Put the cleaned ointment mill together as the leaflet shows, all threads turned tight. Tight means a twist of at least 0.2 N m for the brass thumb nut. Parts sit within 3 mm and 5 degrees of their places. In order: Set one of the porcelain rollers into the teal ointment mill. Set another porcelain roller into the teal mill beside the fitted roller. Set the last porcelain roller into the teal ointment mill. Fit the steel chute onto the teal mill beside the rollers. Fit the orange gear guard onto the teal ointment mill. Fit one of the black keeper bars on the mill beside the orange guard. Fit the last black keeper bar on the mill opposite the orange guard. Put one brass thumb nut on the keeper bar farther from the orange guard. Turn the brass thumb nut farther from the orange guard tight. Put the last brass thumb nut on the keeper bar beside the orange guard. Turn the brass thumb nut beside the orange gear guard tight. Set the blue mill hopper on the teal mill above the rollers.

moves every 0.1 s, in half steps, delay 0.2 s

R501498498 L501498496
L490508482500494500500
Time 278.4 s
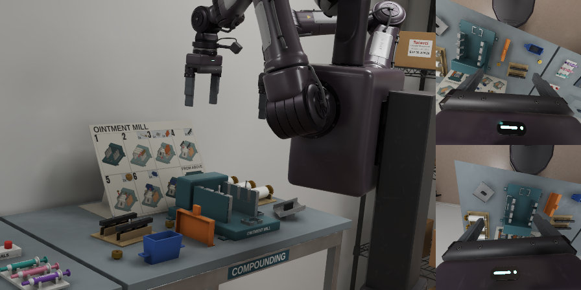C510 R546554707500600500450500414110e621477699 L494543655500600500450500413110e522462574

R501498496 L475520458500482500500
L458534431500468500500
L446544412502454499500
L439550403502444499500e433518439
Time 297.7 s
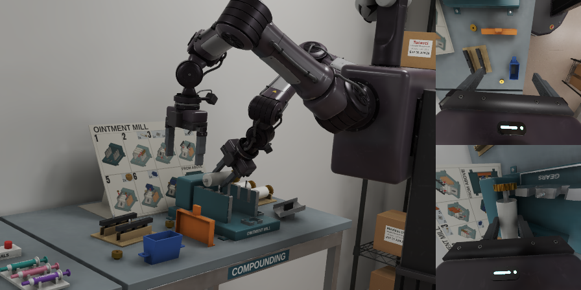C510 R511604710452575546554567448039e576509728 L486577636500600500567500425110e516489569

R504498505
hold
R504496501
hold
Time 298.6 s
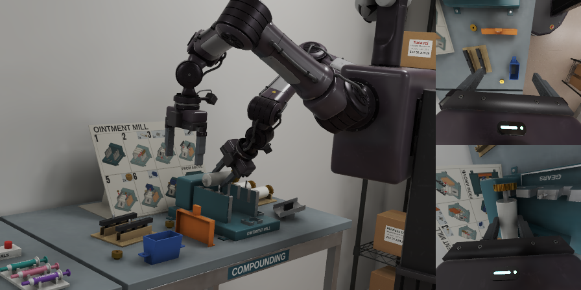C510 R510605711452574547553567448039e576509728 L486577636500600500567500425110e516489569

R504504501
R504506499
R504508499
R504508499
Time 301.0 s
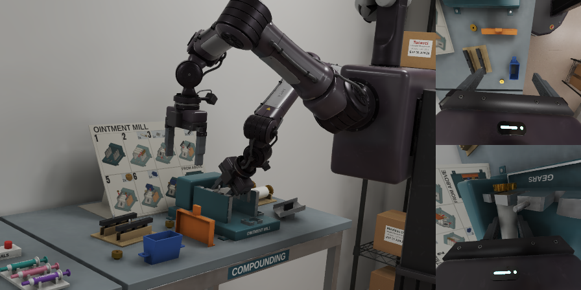C510 R510619711453574547553567448039e572517726 L486577636500600500567500425110e516489569

hold
hold
R502496501500500500500
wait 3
R502498501501500502511
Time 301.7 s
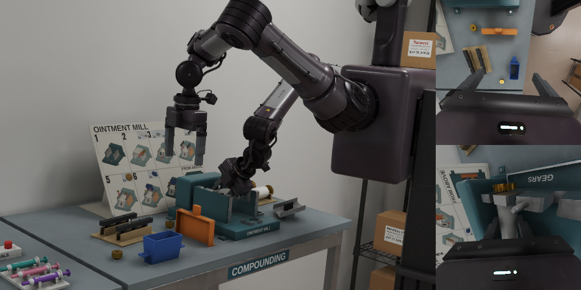C510 R510619711453574548553567448039e572518726 L486577636500600500567500425110e516489569

hold
hold
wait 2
R504500499
R505496496
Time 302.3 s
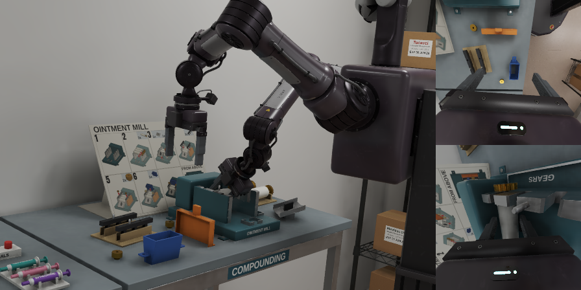C510 R510619712452574548553567448050e572518726 L486577636500600500567500425110e516489569

R515482489
R525466480499500498500
R527450477497500497500
R523438487496500495500e517446501
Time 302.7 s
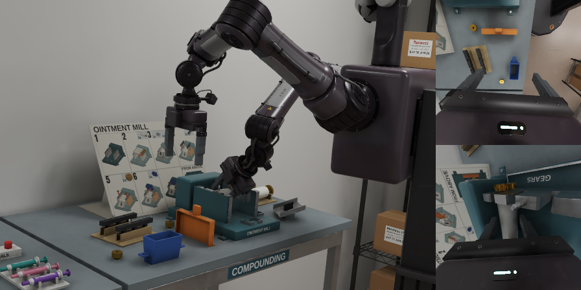C510 R513615709453574547553567448050e572516726 L486577636500600500567500425110e516489569

R523422514491500492500e541422517
R526418538487498485500e570428550
R535442569484498482500e588460576
R543476594482498481500e598494589
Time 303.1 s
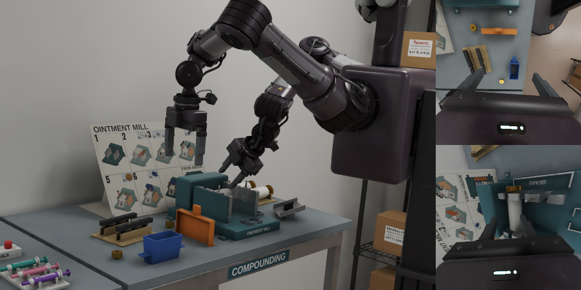C510 R518599711458580542558560445050e582501732 L486577635500600501567500425110e516489569

R547504601479498479500e595520584
R547520601479498479500e585526566
R547526599481498479500e573524547
R549526598481498479500e561524536
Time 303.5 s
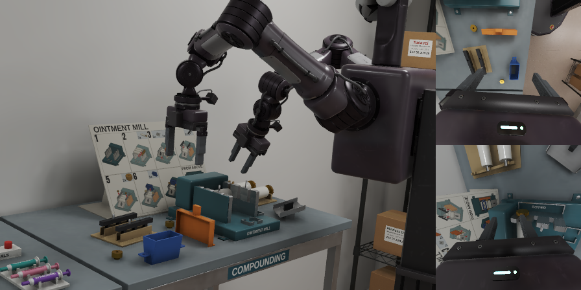C510 R527598733471591529567541438050e603503749 L486577636500600500566500425110e516489569

R548526596481498479500e548522527
R549526598481496479500e531528520
R546530597482496481500
R545538593482498482500e506540513
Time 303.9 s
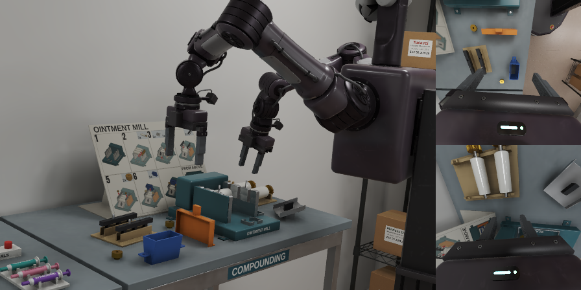C510 R537604755486598514574519435050e615508756 L486577636500600500567500425110e516489569

R538546578485498486500e492542509
R530552558488498489500e473540502
R518546530493500492500e475534499
R507536508499500496500e484534501
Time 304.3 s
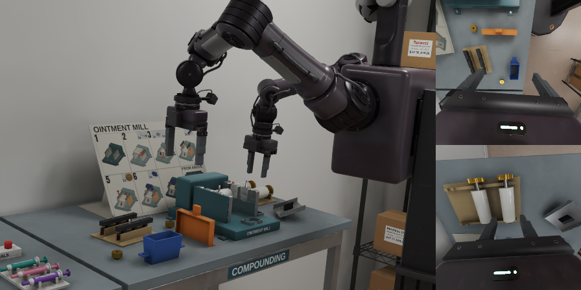C510 R545615773498600501576502435050e615516758 L486577636500600500566500425110e516489569

R501520498
hold
R501498498500500500500
hold
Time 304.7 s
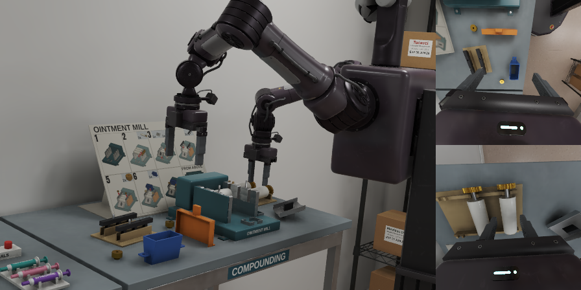C510 R546620774500600500576500435050e613521759 L486577636500600500567500425110e516489569

hold
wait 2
R501498498
R501498496
hold
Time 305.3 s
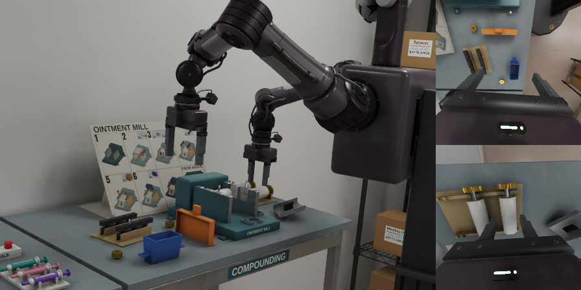C510 R546620774500600500576500435050e613521759 L486577636500600500567500425110e516489569

hold
hold
R503520497
R504540499
R504544499
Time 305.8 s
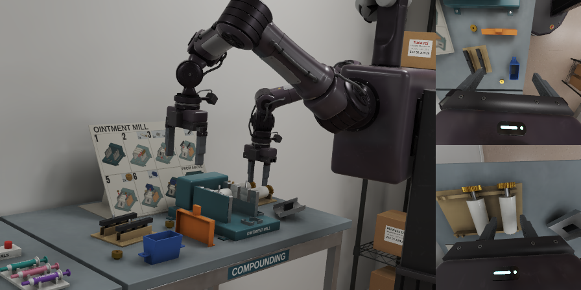C510 R546621773500600500576500435050e613522759 L486577636500600500567500425110e516489569

R502538499
R504522499
hold
hold
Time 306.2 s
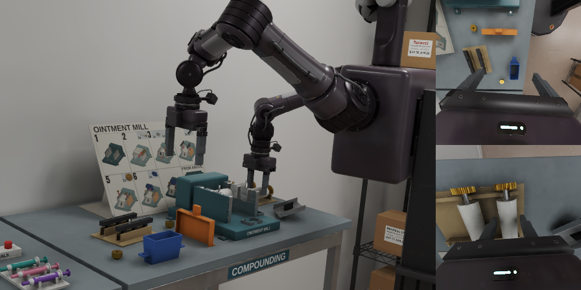C510 R546630773500600500576500435050e611526758 L486577636500600500567500425110e516489569

hold
R501498498500500500485
hold
hold
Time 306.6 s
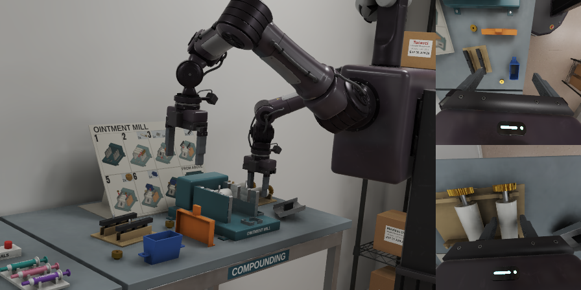C510 R546630773500600500576500435050e611526758 L486577636500600500567500425110e516489569

hold
R502494499
R502472499
R499442498503500503500
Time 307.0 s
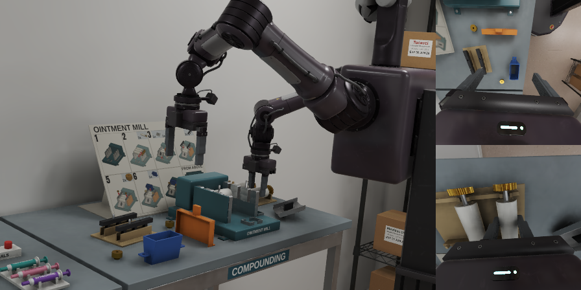C510 R546630773500600500576500435039e611526758 L486577636500600500567500425110e516489569

R494414487509500508500
R492396473512502511500e534452502
R482398449515502516500e529456500
R471416425518502519500e516468497
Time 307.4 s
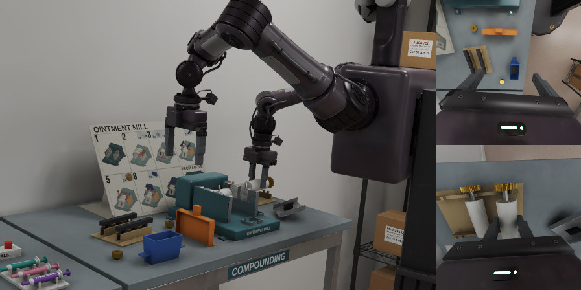C510 R545617772496600504576505435039e618518759 L486577636500600500567500425110e516489568

R461444407518502519500e492480494
R458464396519502521500e467486489
R456476390522502523500e449482482
R456478388522502523500
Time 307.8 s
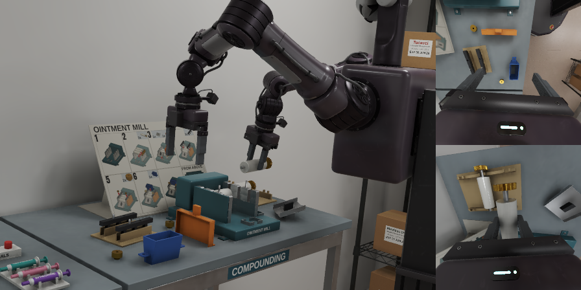C510 R538601755482597518572525436039e618512758 L486576636500600500567500425110e516489569

R457480387520502523500
R459482387520502523500e397472443
R459484387519502521500e384452414
R460488389517502520500e385450389
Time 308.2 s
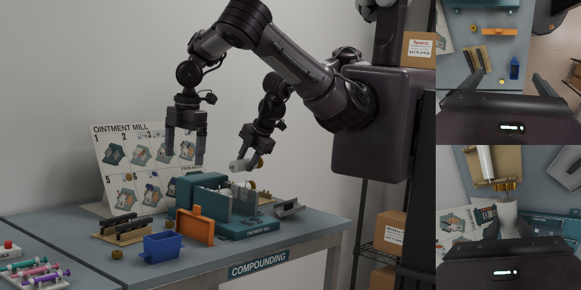C510 R528597730466588533565548440039e600507750 L486577636500600500567500425110e516489569

R467508404514502519500e399464380
R474526422513502515500e415484384
R489536455507502508500e443500415
R498534486504500505500e471510459
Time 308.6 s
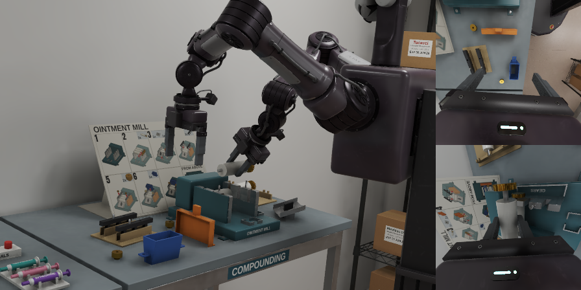C510 R519598708454577545556564447039e577499724 L486577636500600500567500425110e516489569

R502520501e488512487
hold
hold
hold
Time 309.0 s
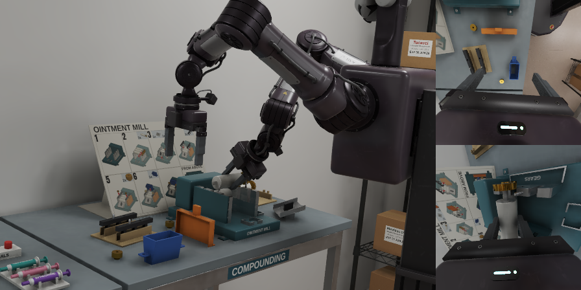C510 R518605704452574547553567448039e573501719 L486577636500600500567500425110e516489569

hold
hold
R504498501500502500500
R504502501
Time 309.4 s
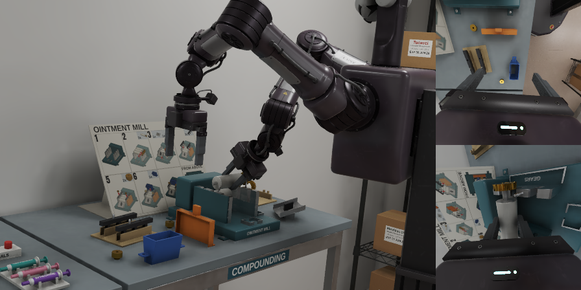C510 R518604704452574547553567448039e573501718 L486577636500600500566500425110e516489569

R504506499
R504508499
R504506501
R504506501
